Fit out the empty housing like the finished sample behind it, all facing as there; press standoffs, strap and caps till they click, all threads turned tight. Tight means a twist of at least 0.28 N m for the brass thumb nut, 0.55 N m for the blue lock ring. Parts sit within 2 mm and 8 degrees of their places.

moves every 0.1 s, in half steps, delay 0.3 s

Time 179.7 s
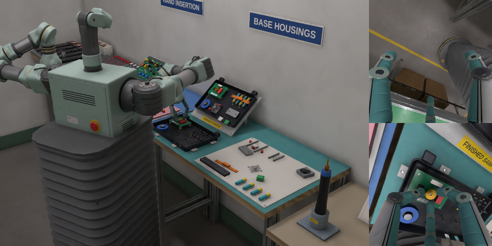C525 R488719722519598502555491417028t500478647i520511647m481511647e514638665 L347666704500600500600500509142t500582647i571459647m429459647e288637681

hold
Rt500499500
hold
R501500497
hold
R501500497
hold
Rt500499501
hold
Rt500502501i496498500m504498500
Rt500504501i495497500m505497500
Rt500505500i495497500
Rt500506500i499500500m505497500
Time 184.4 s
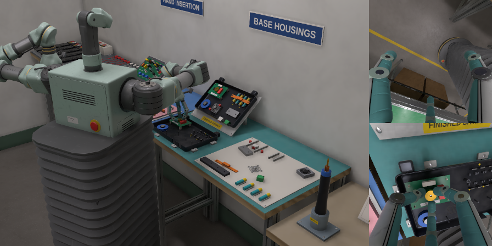C525 R488718722516598490496490401026t500479647i519505645m483513647e510642667 L347666704500600500600500509142t500582647i571459647m429459647e288637681

hold
Ri500501500
R500496496502494499500
R500496496502464499500
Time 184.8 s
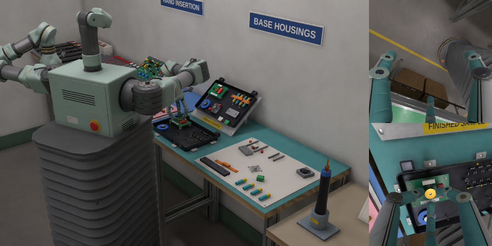C525 R488717722516598490495490401029t500477646i520510647m481512647e510641667 L347666704500600500600500509142t500582647i571459647m429459647e288637681

R500494496502432499500
R499496494500410500500
R500498493500410500500
R500504493500438500500
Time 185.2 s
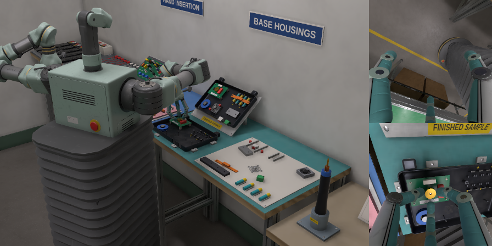C525 R488717722518598494515491402029t500477646i520511647m481512647e511640667 L347666704500600500600500509142t500582647i571459647m429459647e288637681

R501510495
R501512497500494500500
R501510497
hold
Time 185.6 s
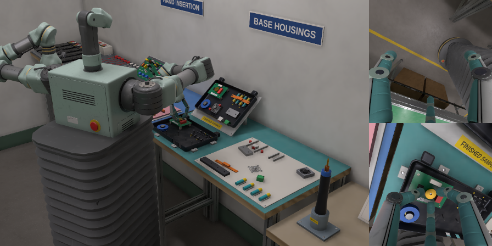C525 R488718722519598502555491417029t500477646i520511647m481512647e514638665 L347666704500600500600500509142t500582647i571459647m429459647e288637681

hold
hold
Rt500504500i496498500m505497500
hold
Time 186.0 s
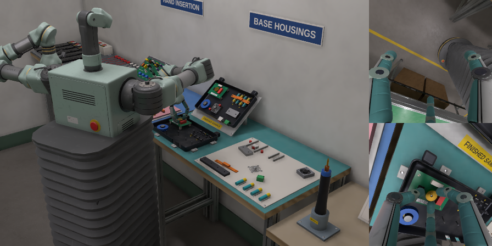C525 R488720722519598502555491417029t500477646i520511647m481512647e514639665 L347666704500600500600500509142t500582647i571459647m429459647e288637681

Rt500504500i496498500m505497499
Rt500504501i500501500m505496500
Rt500504501i500501500m501499500
Rt500501500i498499499m502499499
Rt500511494i483490491m516491490
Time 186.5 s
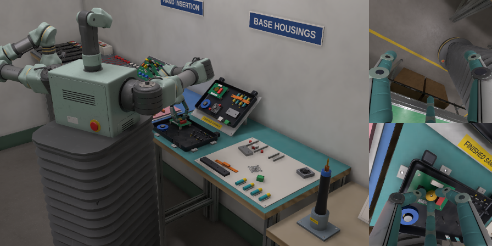C525 R488720722519598502555491417021t500482647i517510647m485509647e514639665 L347666704500600500600500509142t500582647i571459647m429459647e288637681

Rt500522486i470483480m529483478
Rt500529480i465480471m536479468
Ri467481473
Rt500522485i465480470m533481471
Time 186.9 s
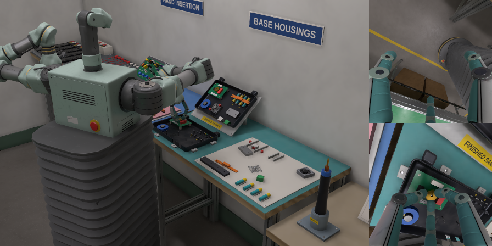C525 R488719722519598502555491417015t500485646i514508645m487508646e514639665 L347666704500600500600500509142t500582647i571459647m429459647e288637681

hold
R503502498
R504506495
R504508495
R506512494
R506512494498506501500
R507514496498520501500
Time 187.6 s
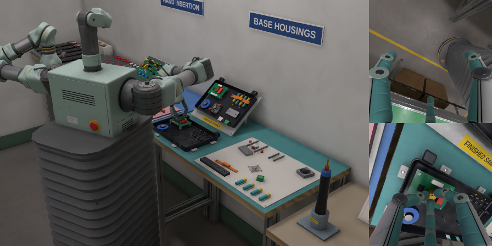C525 R488719722519598502555491417011t500489643i515508646m489506645e514639665 L347666704500600500600500509142t500582647i571459647m429459647e288637681

R507514496498532501500
R507514496500538500500
R510514497500540500500
R510514497498542501500
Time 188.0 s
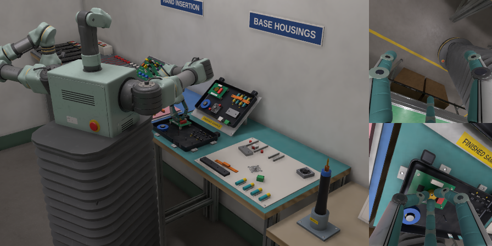C525 R488719722519598500546491412011t500489643i515508646m489507645e513640665 L347666704500600500600500509142t500582647i571459647m429459647e289637681

R510514497498542501500
R511514496497542499500
R511514496497542499500
R511514496500542500500
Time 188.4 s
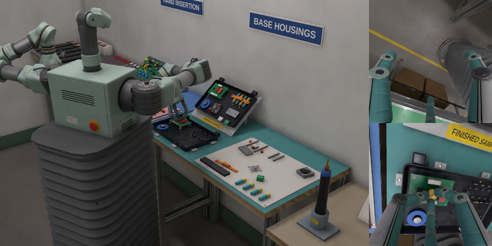C525 R488719722518598496524491403011t500489643i516507646m490507645e512641666 L347666704500600500600500509142t500582647i571459647m429459647e289637681

R512514493500536500500
R512514493
hold
hold
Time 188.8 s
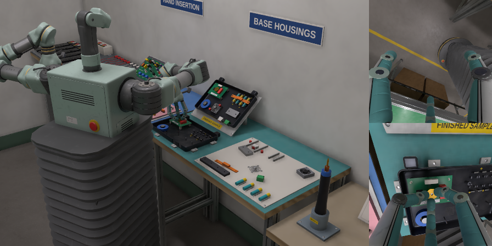C525 R487719722516598491499491400011t500488643i518506647m492507644e510642667 L347666704500600500600500509142t500582647i571459647m429459647e289637681

R511508496t500521487i464484473m526483476
R508502498t500509495i477491487m513490490
R508498498t500495501i495501497m495501500
R508492498500504500500t500489503i502505500m488505503
R506488499t500488504i503506500m487505503
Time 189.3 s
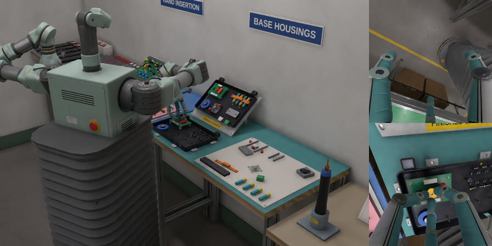C525 R487719722516598490497491400011t500488643i518505647m492507644e510642667 L347666704500600500600500509142t500582647i571459647m429459647e289637681

R501486497t500489504i504506501m489505503
R498486497t500497501i502503501m496502501
Rt500501500i500501500m500501500
R501496497t500502499m502499499
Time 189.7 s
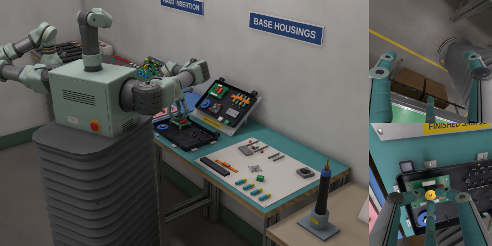C525 R488718723516598490496491401031t500476647i519511646m479512647e510641667 L347666704500600500600500509142t500582647i571459647m429459647e289637681

hold
Rm501499500
R501496497
R504486491
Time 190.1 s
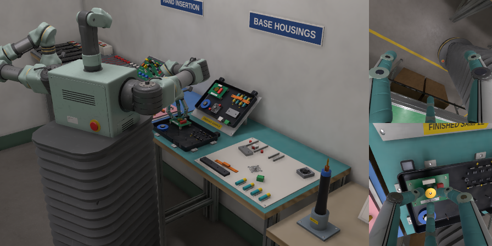C525 R488717723516598490496491401029t500477647i520512646m480511646e510640667 L347666704500600500600500509142t500582647i571459647m429459647e288637681

R507476480502502499500
R518474456503506501500
R529480431503510501500e567494455
R539488406504514502500
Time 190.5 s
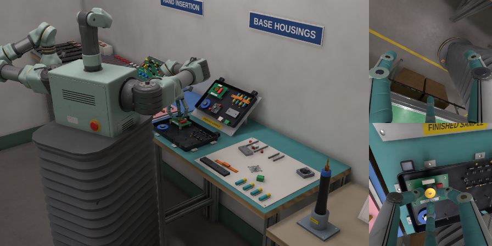C525 R489715721516598490495491401029t500477646i519512646m481511647e512639666 L347666704500600500600500509142t500582647i571459647m429459647e288637681

R545494392504516502500
R548498385505518501500
R548498385505520501500
R546498386505522501500
